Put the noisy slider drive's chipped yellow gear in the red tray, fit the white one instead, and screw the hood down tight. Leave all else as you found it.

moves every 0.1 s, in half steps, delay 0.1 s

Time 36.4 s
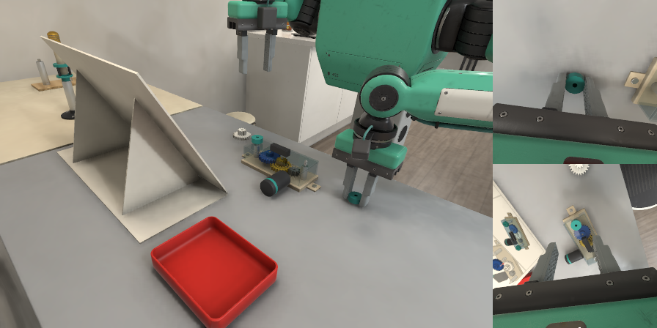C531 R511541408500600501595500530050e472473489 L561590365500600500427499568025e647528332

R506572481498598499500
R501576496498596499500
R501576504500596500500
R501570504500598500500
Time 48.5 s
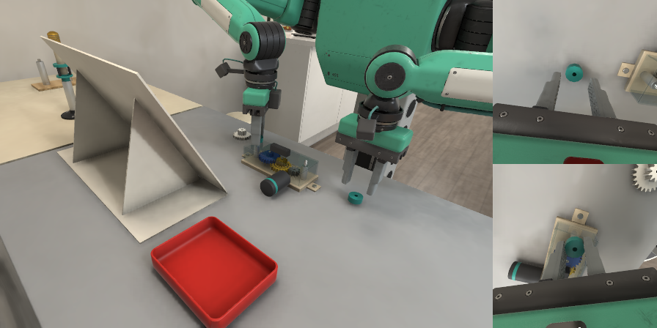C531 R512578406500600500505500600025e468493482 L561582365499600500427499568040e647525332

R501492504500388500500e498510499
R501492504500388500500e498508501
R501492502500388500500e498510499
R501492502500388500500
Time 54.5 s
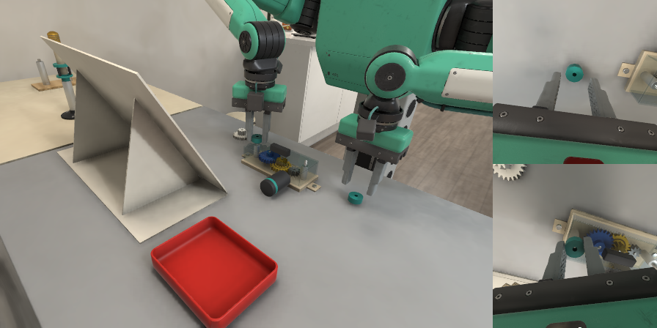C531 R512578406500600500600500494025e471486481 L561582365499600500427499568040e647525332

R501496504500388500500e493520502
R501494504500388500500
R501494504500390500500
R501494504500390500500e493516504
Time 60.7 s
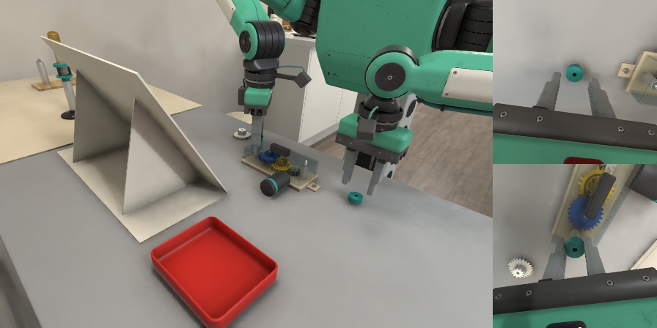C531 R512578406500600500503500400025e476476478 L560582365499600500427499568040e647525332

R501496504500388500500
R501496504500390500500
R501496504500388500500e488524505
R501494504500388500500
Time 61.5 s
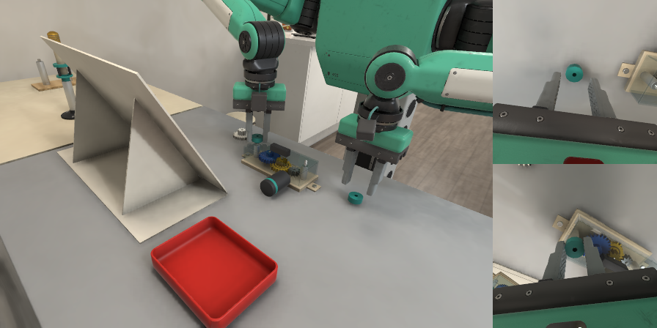C531 R512578406501600500599499515025e470487481 L560582365499600500427499568040e647525332

R501494504500388500500
R501494504500388500500
R501492504500388500500e496514501
R501492504500388500500e495512503
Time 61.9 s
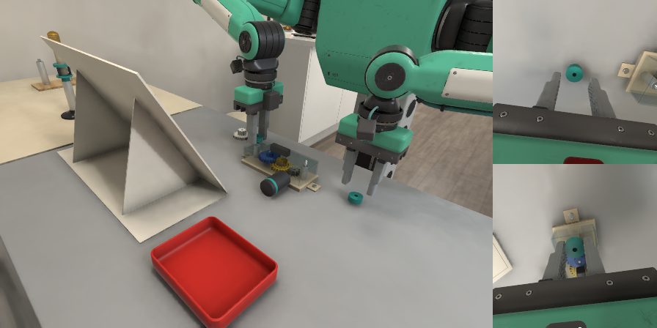C531 R512578406500600501554499584025e469491482 L560582365499600500427499568040e647525332

R501492504499388502500e496514501
R501492504500388500500e495514503
R501492504500388500500e495516503
R501492504500390500500e495516503
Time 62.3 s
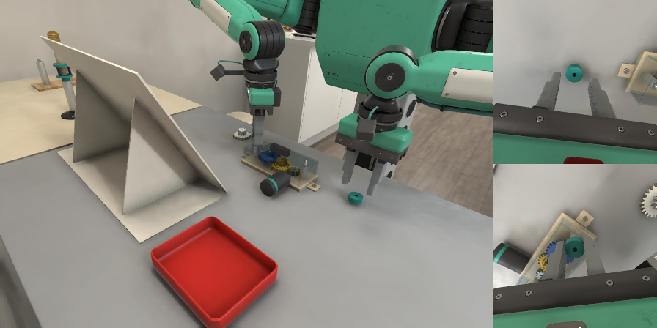C531 R512578406500600500473500596025e467494482 L561582365499600500427499568040e647525332

R501490504500390500500e498512499
R501490504500388500500e498510501
R501490504500388500500e498512499
R501490504499388502500e498510501
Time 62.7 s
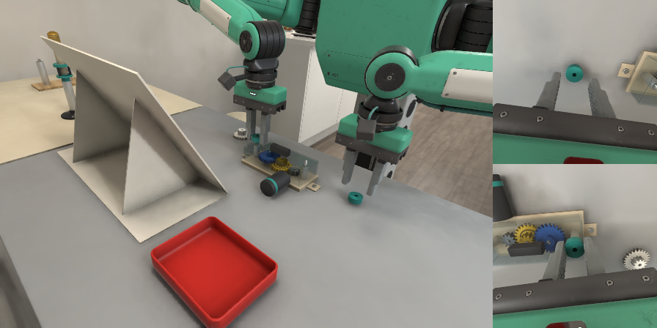C531 R512578406500600500410500544025e467497483 L560582365499600500427499568040e647525332

R501490504500388500500e498510501
R501490504500396500500e498508501
R501490504499436502500
R501490504500478500500
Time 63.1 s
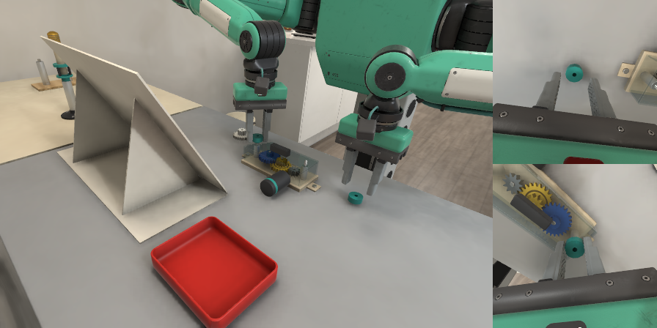C531 R512578406500600500403500476025e466499483 L561582365499600500427499568040e647525332

hold
hold
R501490504500500500512
hold
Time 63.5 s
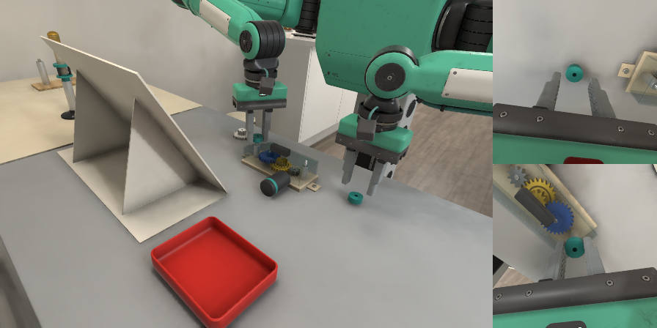C531 R512577406500600500403500474037e466499483 L561582365499600500427499568040e647525332

hold
hold
R500500500500508500500
R500500500500548500500
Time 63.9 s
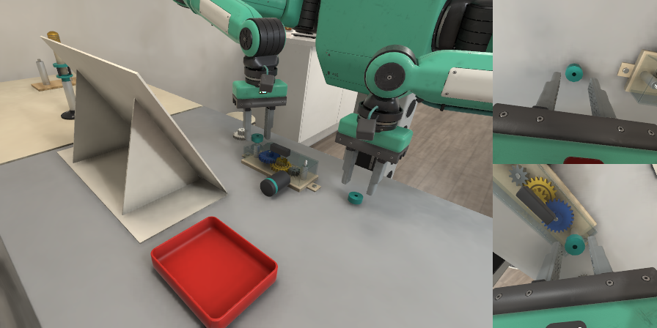C531 R512577406500600500403500476037e466499483 L560582365499600500427499568040e647525332

R501498502500590500500
R501498504500610500500e502490499
R501498502500612500500
R502498501500612500500
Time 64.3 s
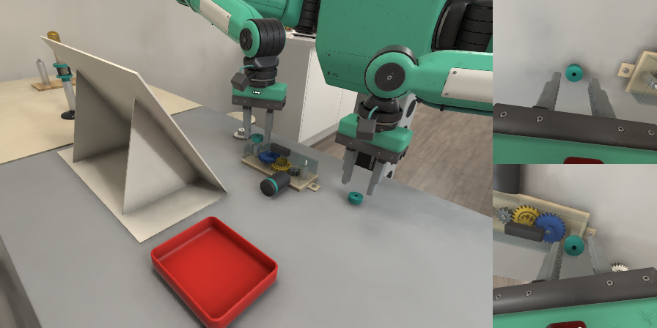C531 R512577406500600501413499549037e467497483 L561582365499600500427499568040e647525332

R499500502500614500500e502488499
R499500504498614499500
R501498502498614499500
R501498502500614500500e506486495
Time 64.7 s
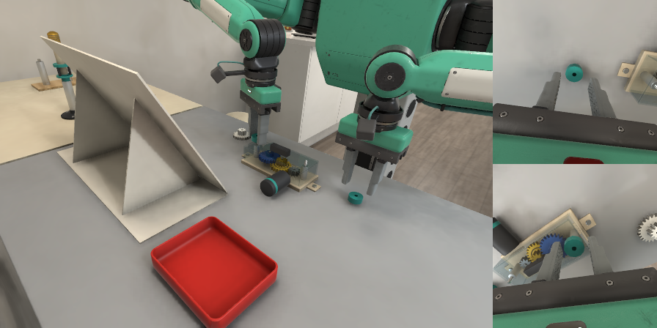C531 R512577406500600500481500598037e467494483 L561582365499600500427499568040e647525332

R499498502500612500500
R499498502500612500500
R501500502500612500500e506486495
R501500502500614500500
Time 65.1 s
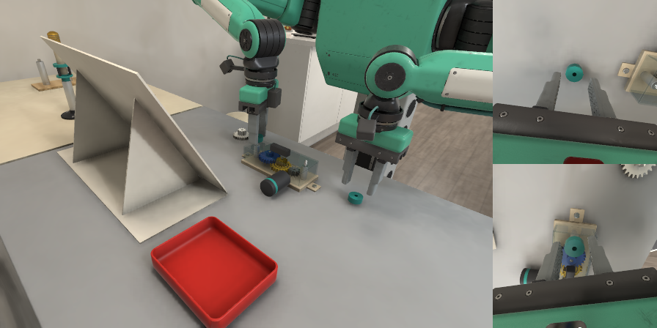C531 R512577406500600501561499579037e469491482 L561582365499600500427499568040e647525332

R501498502498614499500
R499498502498612499500e507482496
R499500502500612500500
R501498502500614500500
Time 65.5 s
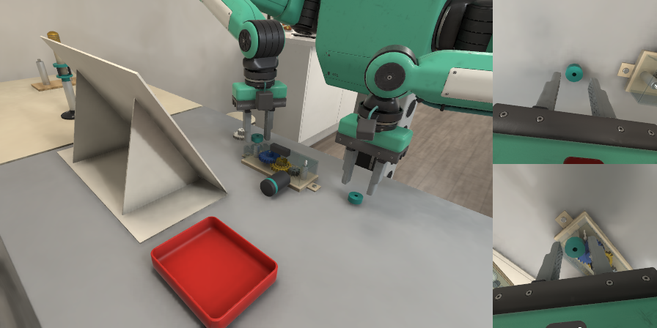C531 R512577406500600500600500505037e470486481 L561582365499600500427499568040e647525332

R501500502500614500500e511480493
R499498502500612500500
R499498502500614500500
R501498502500614500500
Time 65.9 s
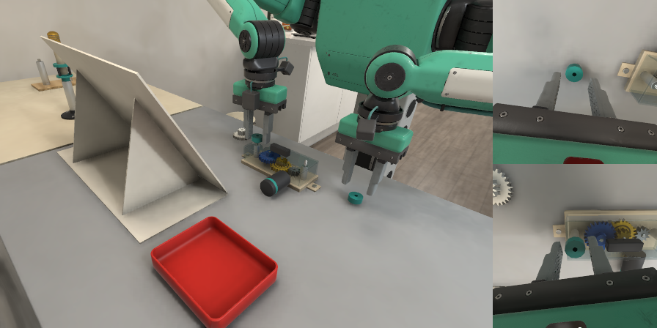C531 R512577406500600500569500427037e473482480 L561582365499600500427499568040e647525332

R501500504500604500500e513478491
R499498504500566500500
R499498502500522500463
hold
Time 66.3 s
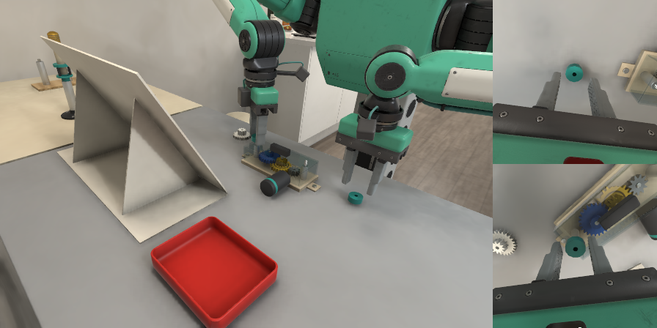C531 R512578406500600500525500403037e475478479 L561582365499600500427499568040e647525332

hold
hold
R501498504500492500500
R501498504500454500500
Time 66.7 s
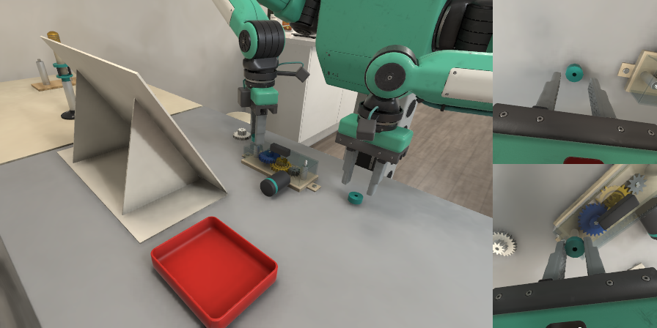C531 R512578406500600500528500404025e474479479 L561582365499600500427499568040e647525332

R501498504500414500500
R501498504500394500500e488524505
R501496504500392500500
R501496504500390500500
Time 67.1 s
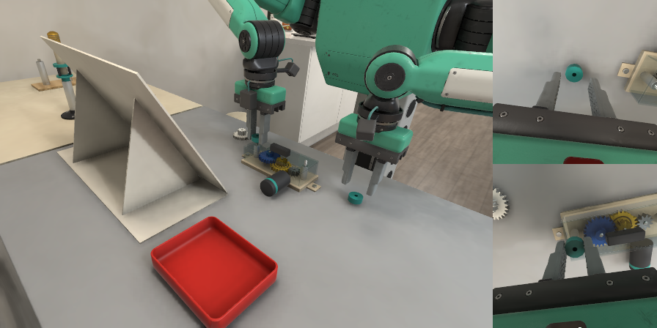C531 R512578406500600500584500446025e472483480 L561582365499600500427499568040e647525332

R501496504500390500500
R501496504500390500500e491522503
R501496504500390500500
R501496504500390500500
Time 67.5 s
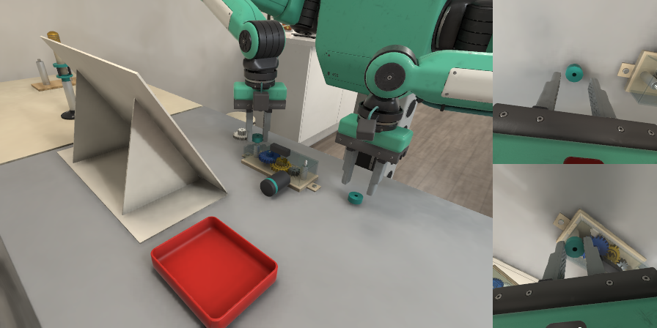C531 R512578406500600500597500525025e470488481 L561582365499600500427499568040e647525332

R501494504500390500500e493518504
R501494504500392500500
R501494504500392500500
R501494504500390500500e495514503
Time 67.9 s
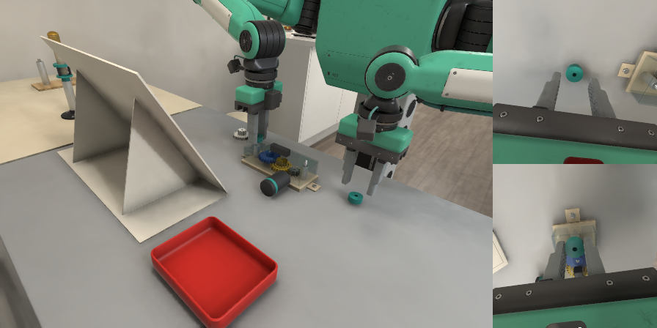C531 R512578406500600501548499588025e468492482 L561582365499600500427499568040e647525332

R501494504500390500500
R501492504500392500500
R501492504500392500500e495514503
R501492504500390500500e498510499
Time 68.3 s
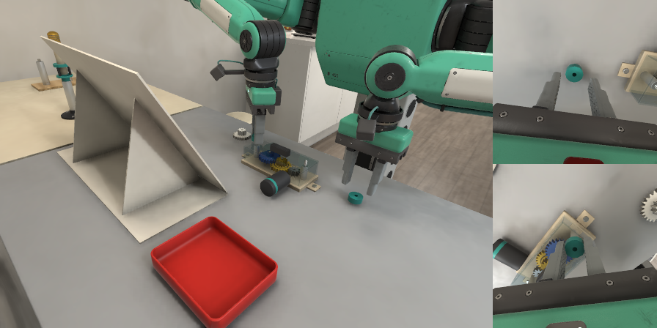C531 R512578406500600500468500595025e467495482 L560582365499600500427499568040e647525332

R501492504500390500500e498508501
R501492504500390500500
R501492504500392500500
R501490504500390500500
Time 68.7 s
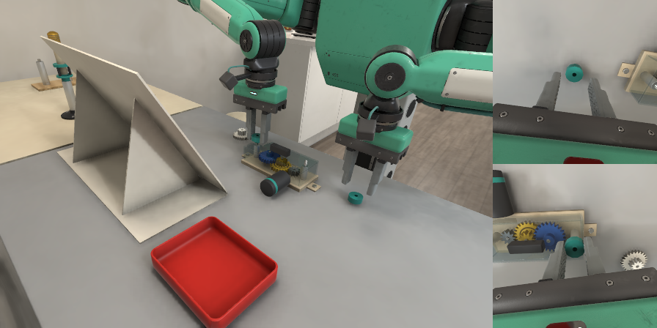C531 R512578406500600500409500541025e466498483 L561582365499600500427499568040e647525332

R501490502500398500500e498506501
R499496502500438500500
R499500502500478500500
hold
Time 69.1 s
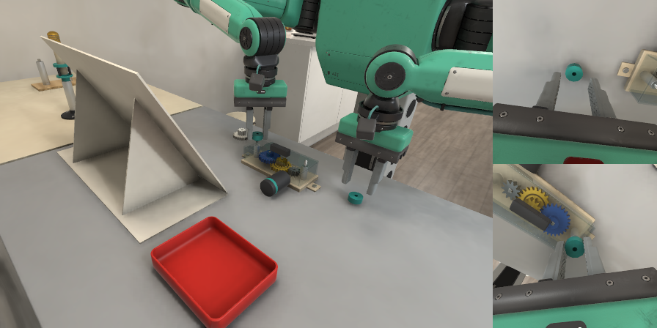C531 R512577406500600500400500493025e466498483 L561582365499600500427499568040e647525332

hold
R501484502 L499466504498500499525
R498470506500504500500 L493436508
R480466517500520500500 L470436529
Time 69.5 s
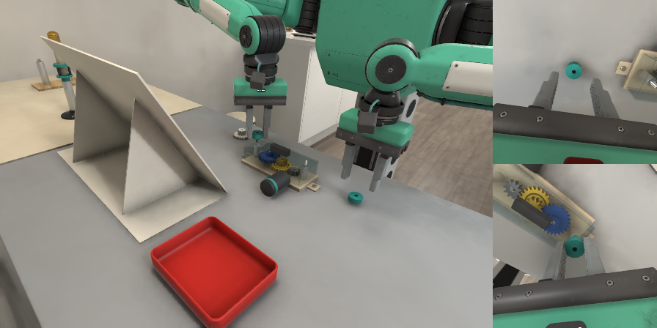C531 R512574407500600500400500494025e466497484 L560576365499600500427500568065e646523331

R458470529500538500500 L443454550
R432482544500548500500 L423474562e391486507
R419496555500548500500e479494575 L417490567
R420510555500548500500 L418498569
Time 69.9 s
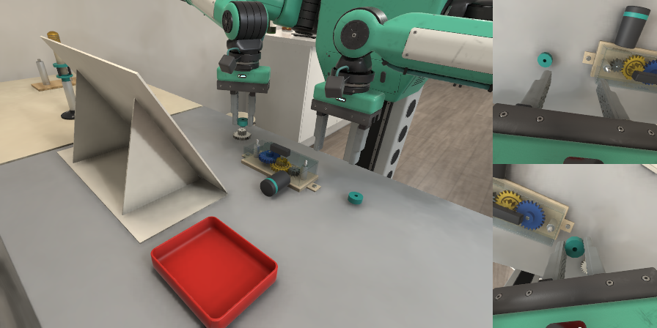C531 R499570415500600500403500526025e462495497 L544569377500600500427500568065e625520332

R429526549500548500500 L420498570
R457558533500548500500 L423506567
R481578513499546502500 L429512560
R498572501499536502500 L457530537
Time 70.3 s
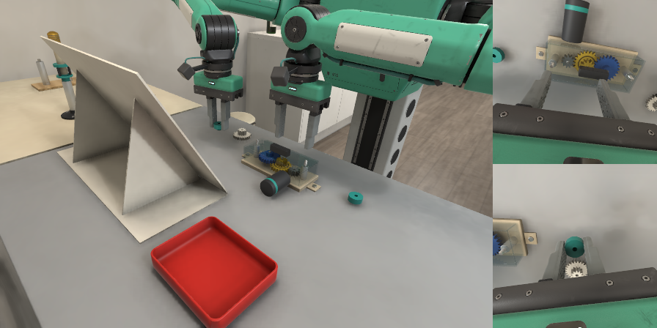C531 R488582422500600500419500559025e459500506 L527571391500600500427500568065e603521339

R502554499500526500500 L487540515
R504532499500514500500 L501532502
R504516501 L504518501
R503506503
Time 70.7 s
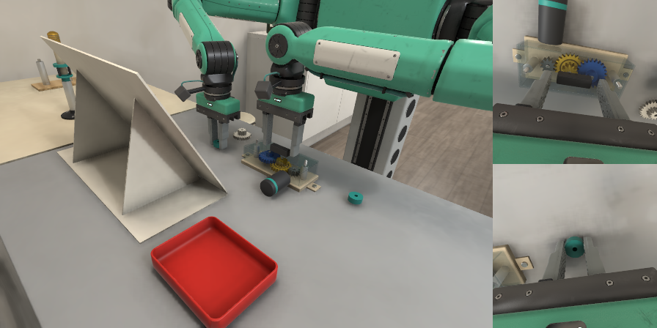C531 R488590422500600500427500568025e459505504 L525578393500600500427500568065e600524340

R502502501500500500500 L502500501500500500460
L501498498500500500460
L500498500500500500460
L502500501500500500490
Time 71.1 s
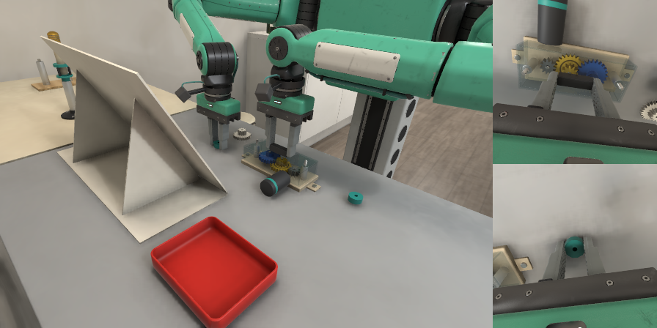C531 R488590422500600500427500568025e459505504 L525578393500600500427500568047e600525340

L502500501500500500490
L502500501500500500490
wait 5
R502502501500500500515
hold
hold
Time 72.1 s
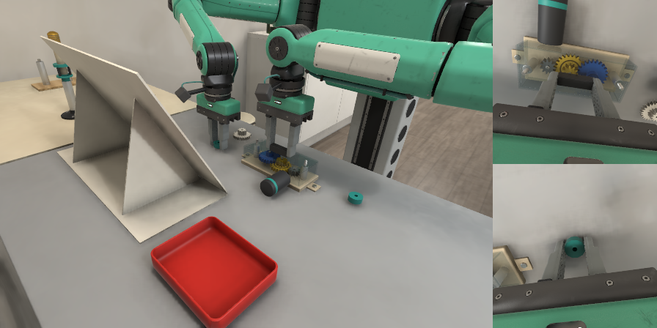C531 R488591422500600501427500569040e459505504 L525578393500600500427500568047e601525340

hold
R502496501 L502496501
L502484501
R502492501e501494498 L502468501
R502468501500502500500e502480501 L502450501
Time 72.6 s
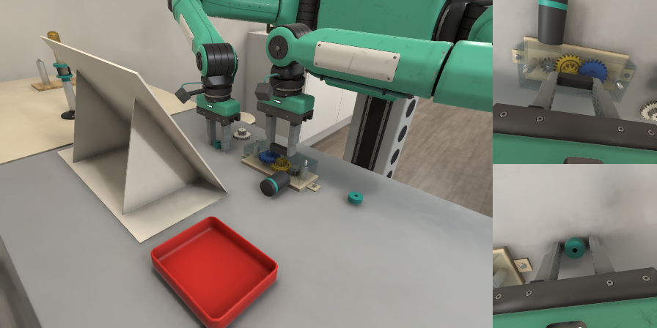C531 R488591422500600501427500568040e459505504 L525576393500600500427500568047e601523340

R504440501500508500500e503472505 L502438501
R509420499500526500500e505464506 L505436497
R518416489500544500503e508458494 L510442486
R543440469500552500500e514466462 L529462454
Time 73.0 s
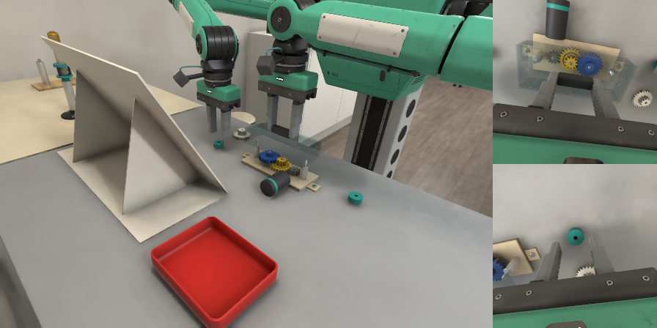C531 R489577421500600500437500578040e460496505 L525563393500600500427500568047e601516339

R570472450500554500500e522476427 L548482425
R583492442502554501500 L557494409
R585496440500554500500 L558498407
R582498443498554499500 L557498411
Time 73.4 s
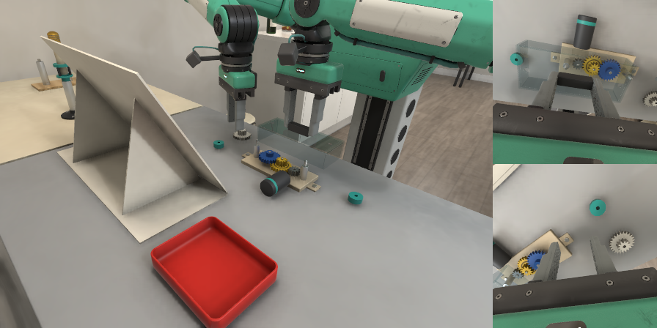C531 R504572410500600501473499596043e466492488 L535560376500600500427500568047e620516333

R576500450498554499500 L556498413
R558508461500554500500 L554498412
R539516474500550500500e525498453 L555498410
R518512489498532499500 L555498410
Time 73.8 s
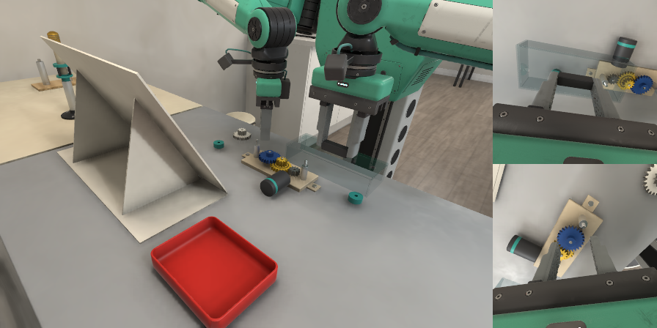C531 R518573400500600501514499599043e472491475 L548560356500600500427500569047e639517331

L554500412
L553508416
R499500504 L547520422
R501500502 L530552449
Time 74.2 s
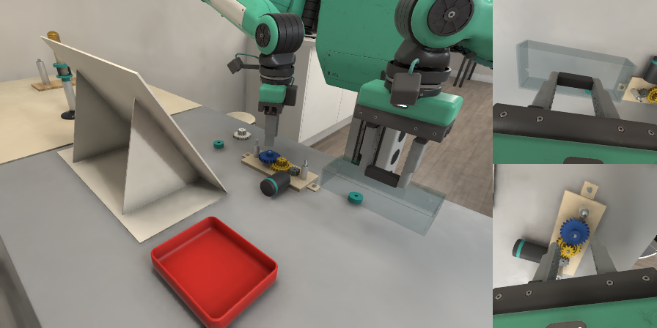C531 R520574399500600500523500597043e473491474 L560562337500600500427500568047e653518332

L515580479e516524503
L503578497e504520501
L499556502
L501534504
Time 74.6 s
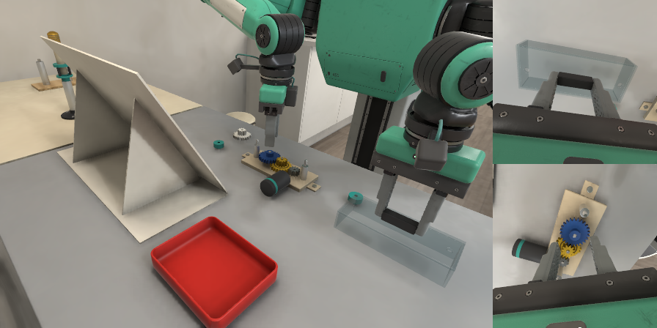C531 R520574399500600500523500597043e473491474 L563577331500600500427500568047e656522332

L501518504
hold
hold
hold
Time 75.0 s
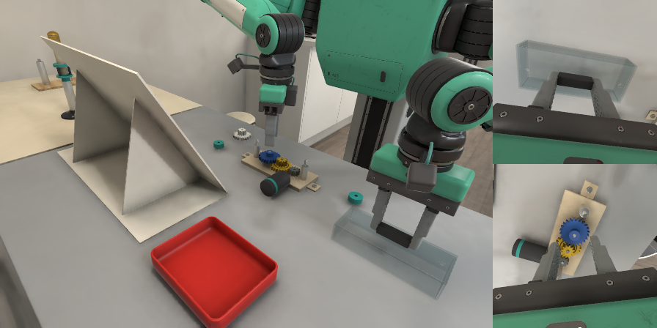C531 R520574399500600500523500597043e473491474 L563581331500600500427500568047e656523332

R499512502500500500488
R499526502
R501532502
R501532502
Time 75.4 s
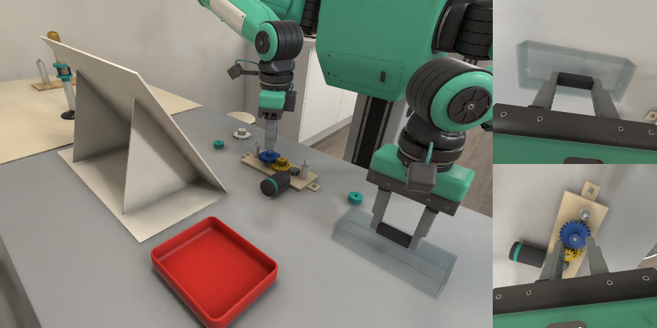C531 R520579399500600500523500597031e472494473 L563581331500600500427500568047e656523332

R501524502
R501516502
hold
hold
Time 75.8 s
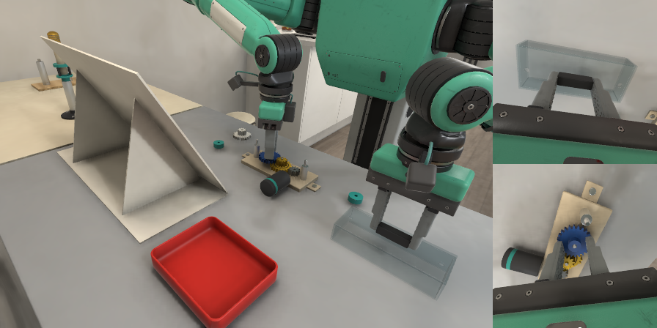C531 R520583399500600500523500597031e472496472 L563581331500600500427500568047e656523332

R499498504500500500469
hold
hold
hold
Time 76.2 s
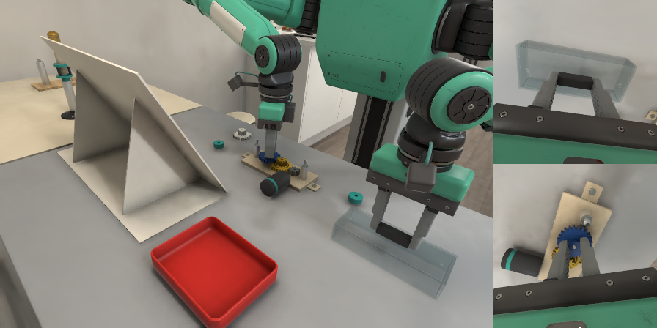C531 R520583399500600500523500597016e472496472 L563581331500600500427500568047e656523332

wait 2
R501488502
R501476502
R501464502
R503458505
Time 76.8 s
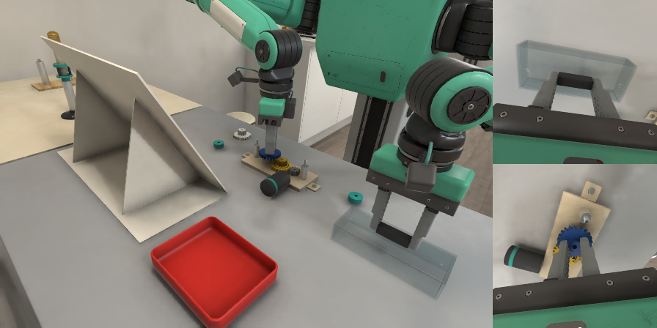C531 R520579399500600500523500597016e472494473 L563581331500600500427500568047e656523332

R515460519
R531468537
R548484554e501476511
R556504563
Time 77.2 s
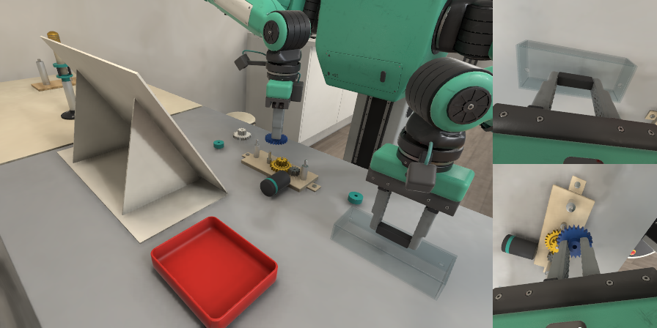C531 R526573406500600500523500597016e472489476 L563581331500600500427500568047e656523332

R545538551
R526566531
R510566514
R505552506
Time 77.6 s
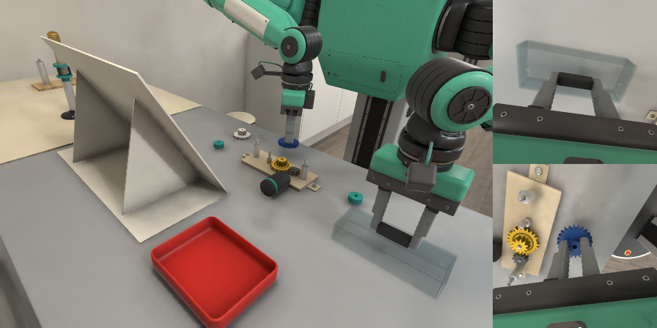C531 R533584413500600501523499597016e472494474 L563581331500600500427500568047e656523332

R501532502
R499516502
R499506502
hold
